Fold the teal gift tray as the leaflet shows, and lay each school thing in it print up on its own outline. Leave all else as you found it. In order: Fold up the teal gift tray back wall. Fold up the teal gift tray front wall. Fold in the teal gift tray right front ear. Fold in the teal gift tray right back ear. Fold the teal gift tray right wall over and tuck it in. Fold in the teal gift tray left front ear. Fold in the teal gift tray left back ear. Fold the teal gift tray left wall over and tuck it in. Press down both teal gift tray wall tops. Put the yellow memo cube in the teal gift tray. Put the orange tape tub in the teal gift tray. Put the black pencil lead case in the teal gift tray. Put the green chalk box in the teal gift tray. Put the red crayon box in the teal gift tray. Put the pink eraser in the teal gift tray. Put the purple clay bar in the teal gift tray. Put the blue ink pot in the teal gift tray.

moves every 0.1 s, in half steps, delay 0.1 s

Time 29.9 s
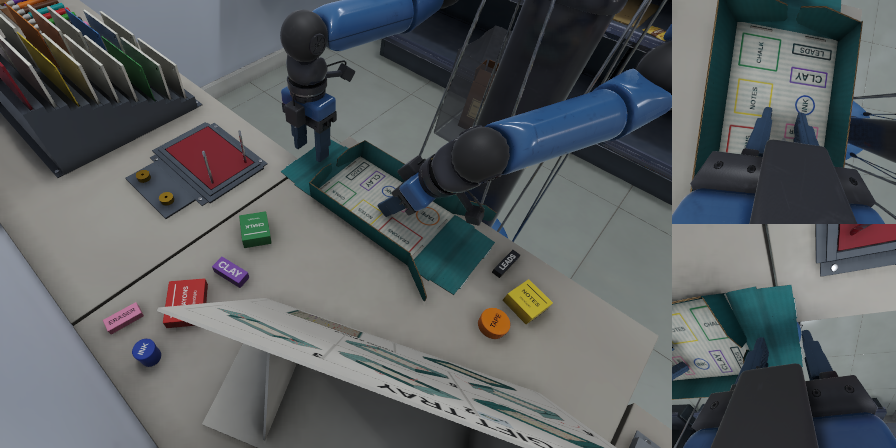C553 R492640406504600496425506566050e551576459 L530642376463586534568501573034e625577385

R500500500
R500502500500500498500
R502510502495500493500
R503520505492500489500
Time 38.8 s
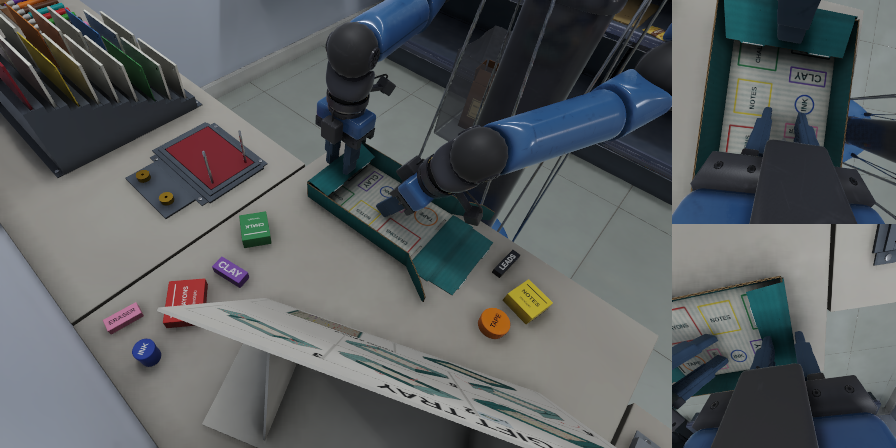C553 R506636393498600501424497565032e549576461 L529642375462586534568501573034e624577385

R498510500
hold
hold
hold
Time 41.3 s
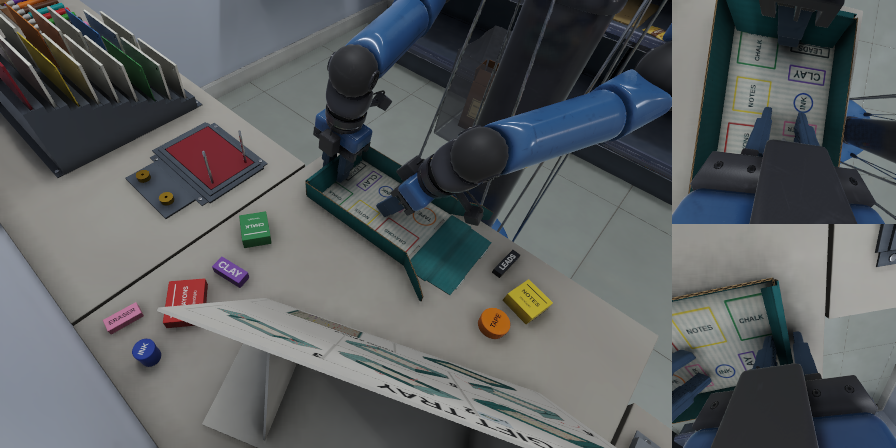C553 R504643395492600506424490565027e548577460 L529642375462586534568501573034e624577385

R500466498495500493500
R502452498493500493500
R505448497493500493500
R514468490495500495500
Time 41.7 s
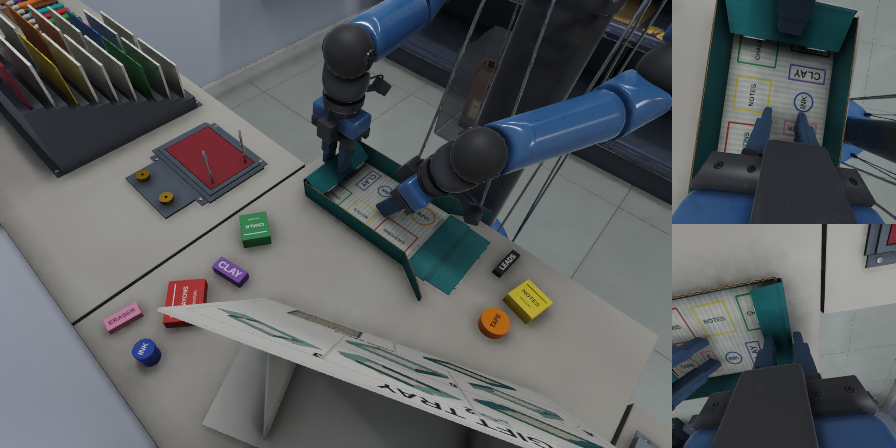C553 R504633395498600501424497565027e549576461 L529642375462586534568501573034e624577385

R521494481
R516514486500500498500
R505522495
R500524500
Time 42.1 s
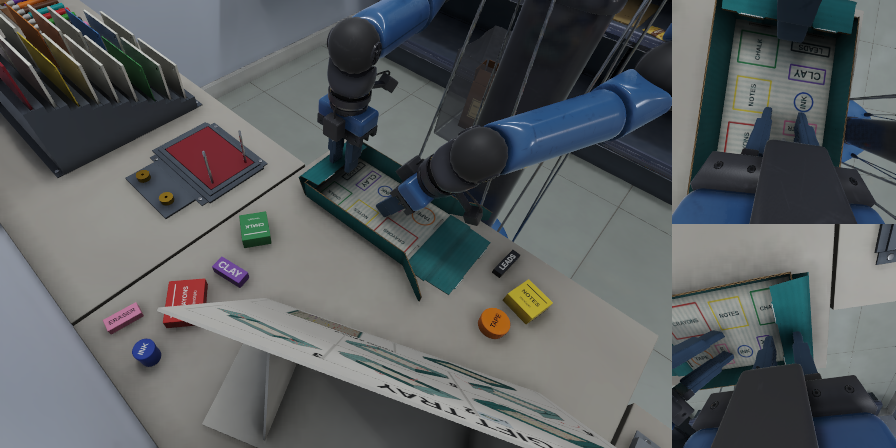C553 R508634392499600500424499565027e548576461 L529642375462586534568501573034e624577385

R498526500
R498528500
hold
hold
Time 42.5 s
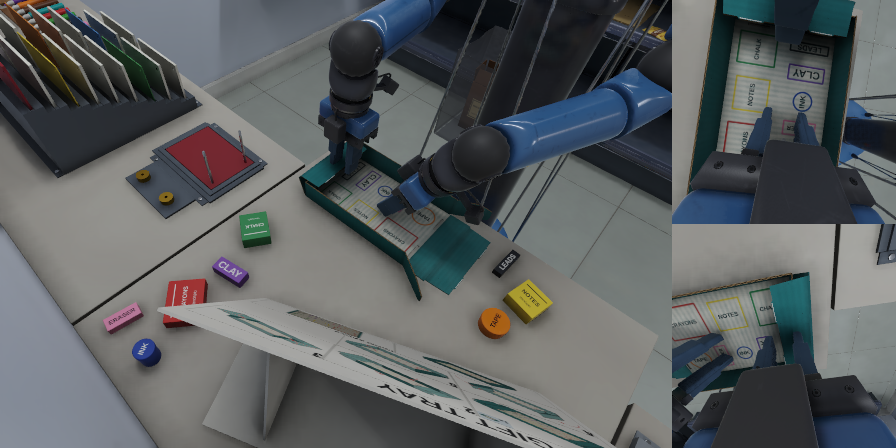C553 R508634392498600501424498565027e548576460 L530642376462586534568502573034e624577385

R496504501490500488513
R489484507483502479500
R475482519477502475500
R468492528475500474500
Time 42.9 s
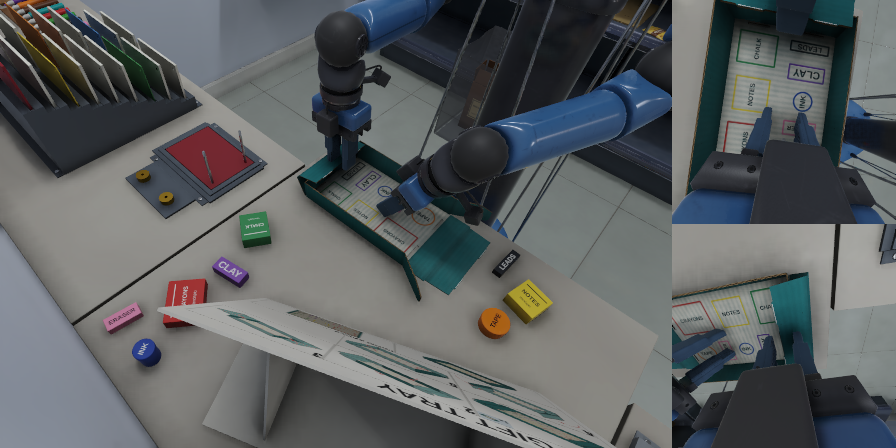C553 R505632394510599491425514565027e550577460 L529642375462586534568501573034e625577385

R479506521482500481500
R493516505491500491500
R507512491497500495500
R516504484
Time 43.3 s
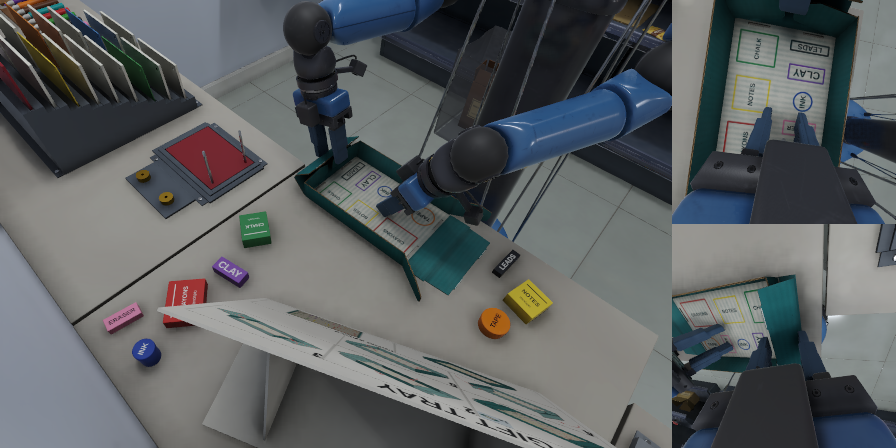C553 R503634396520596482427527563040e551576459 L529642375462586534568501573034e624577385

R521502481
R521506483
R514510488500500500500
R507514493503500505495
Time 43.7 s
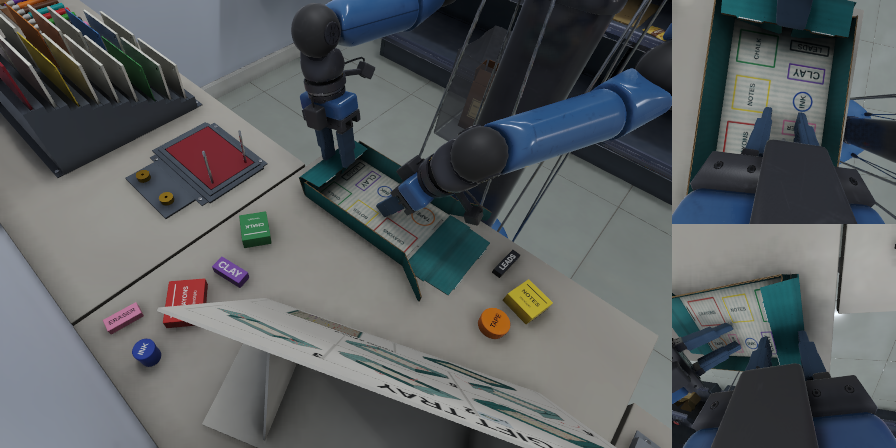C553 R506632393519597483427526564040e551576460 L530642375462586534568501573034e624577385

R503518496510500512500
R500522500518500519492
R498524500517500521500
R498526500515500520497
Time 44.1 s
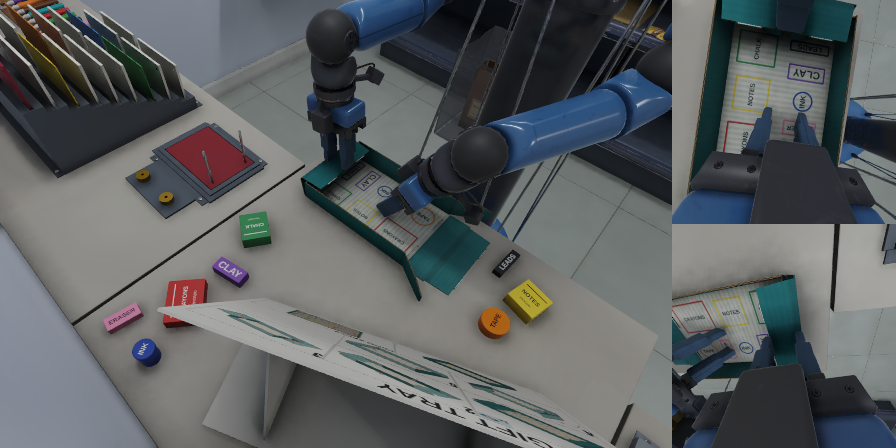C553 R505634393505600495425508566032e550576460 L530642375462586534568501573034e624577385

R498528500512500514500
R498530500507498507500
hold
hold
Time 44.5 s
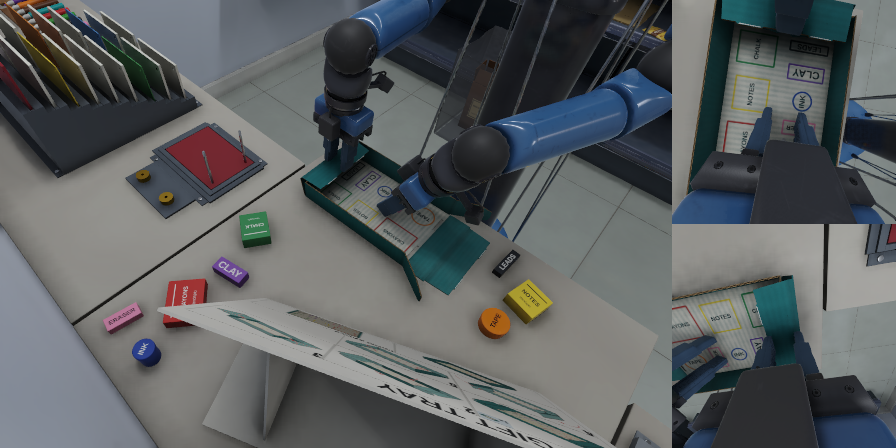C553 R505634394497600502425496566029e548576460 L530642375462586533568502573034e624577385

R500510498495500493511
R501490496490500488500
R491476505484500484500
R479472517481500479500
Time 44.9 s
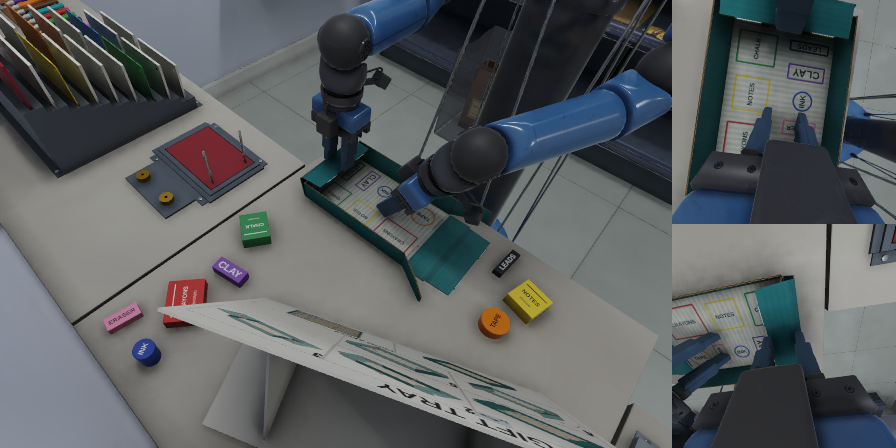C553 R504631394505600496425506566040e550577460 L529642375463586534568501573034e625577385

R475482523481498479500
R475494521482498481500
R484502512490500488500
R493502503
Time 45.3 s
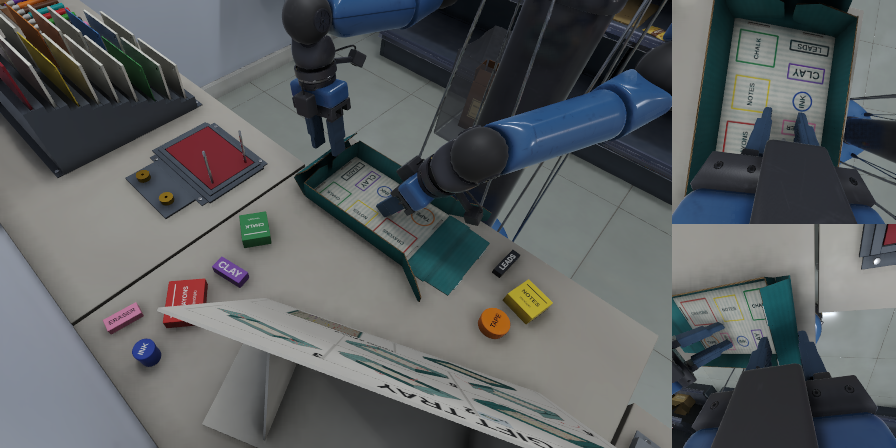C553 R500629398518597483427525564040e551577458 L529642375462586534568501573034e624577385

R500500500500500500500
hold
hold
hold
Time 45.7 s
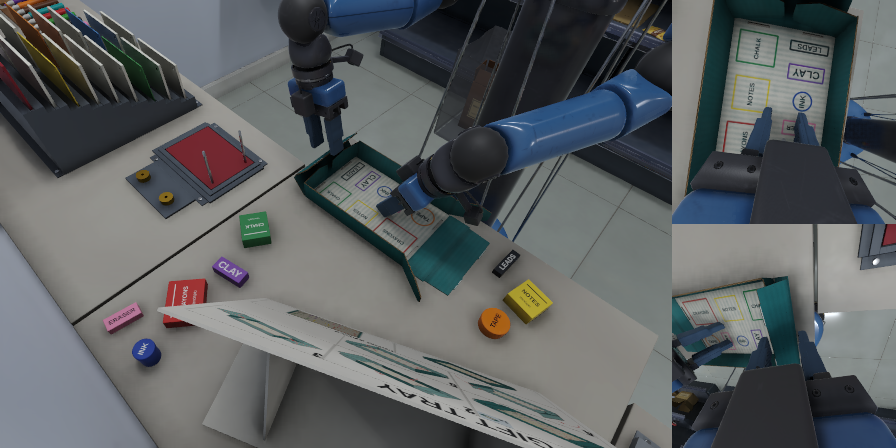C553 R500629398518597483427525564040e551577458 L529642375462586534568501573034e624577385

hold
R500500502
hold
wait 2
R498494498497500495500
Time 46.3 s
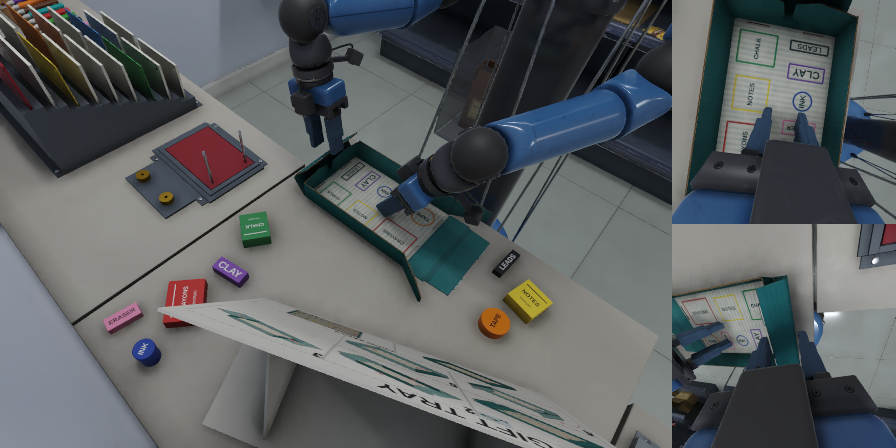C553 R500629398518597483427525564040e551576458 L529642375462586534568501573034e624577385

R492490497493500491495
R483500508490500484500
R480514515485500480500
R486524512481502477500
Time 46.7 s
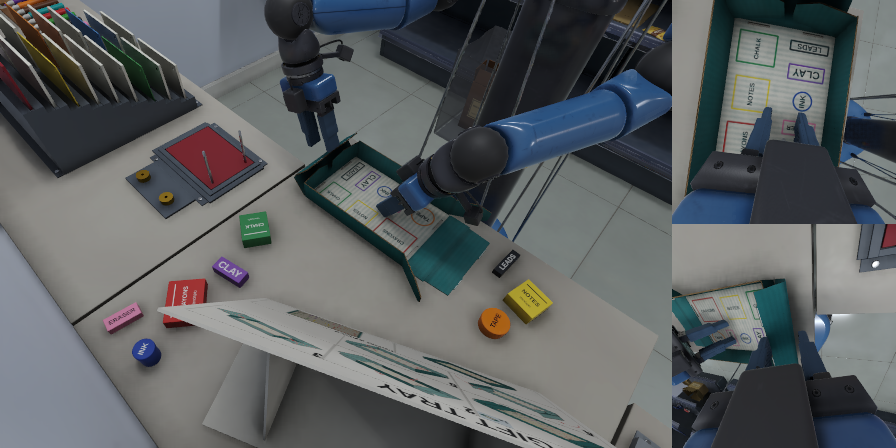C553 R497629400529592475430538561035e548577455 L529642375462586534568501573034e624577385

R498530502481502479500
R512528490490500488500
R521520481
R523508481
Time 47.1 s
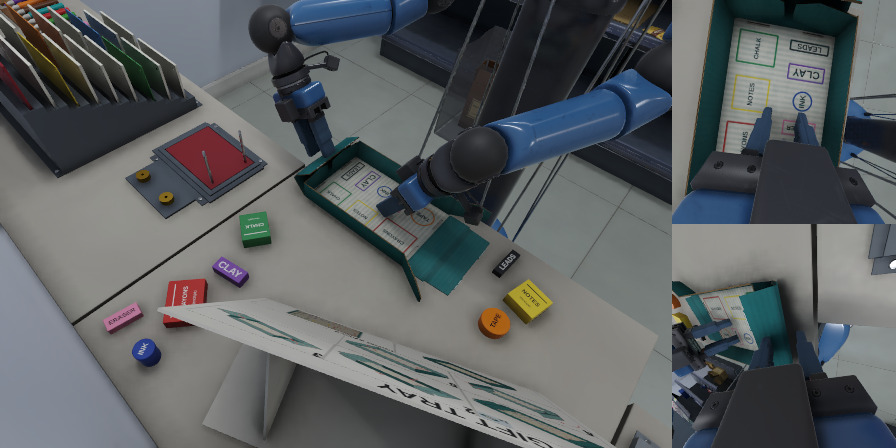C553 R499635398538587467435550557035e547577454 L529642375462586534568501573034e624577385

R523498483
R521494483
R516494484
R516494486500500502500
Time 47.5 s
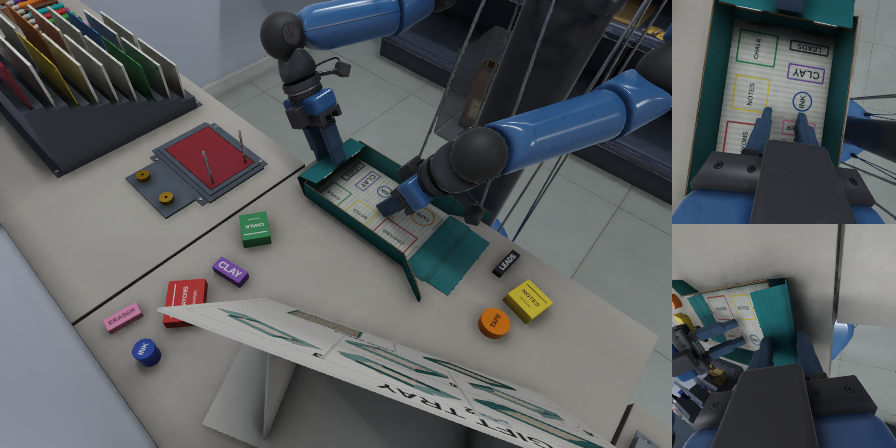C553 R503634394537587468435550558036e549577455 L529642375462586534568501573034e624577385

R514498486503500505500
R509502491512500514500
R505504495519500523496
R502506498523500525500
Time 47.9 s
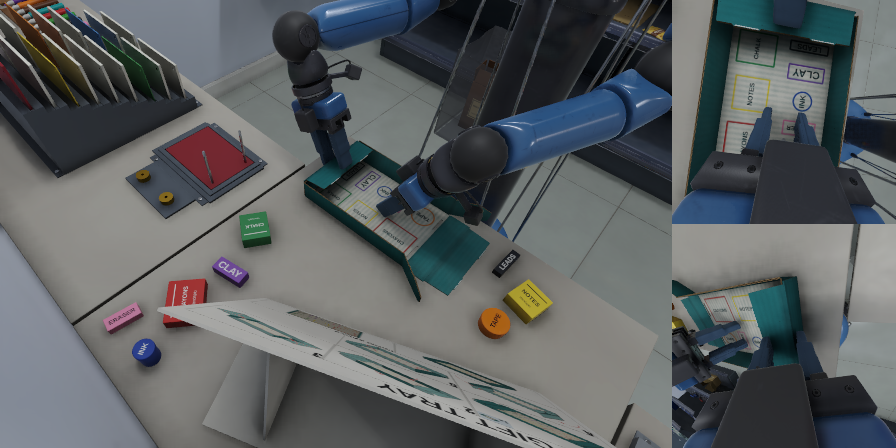C553 R505634392528593475430537561036e550577458 L529642375462586534568501573034e624577385

R500506500525500526500
R498508502525500526500
R498510500523500525496
R498512500519500523500
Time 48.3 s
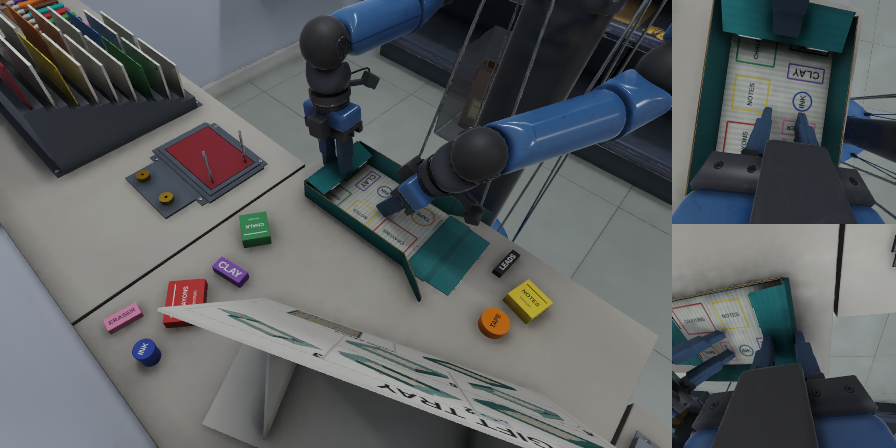C553 R505636393508599494425510566030e549577460 L530642375462586534568501573034e624577385

R498514502515500520500
R498510502508500511500
hold
hold
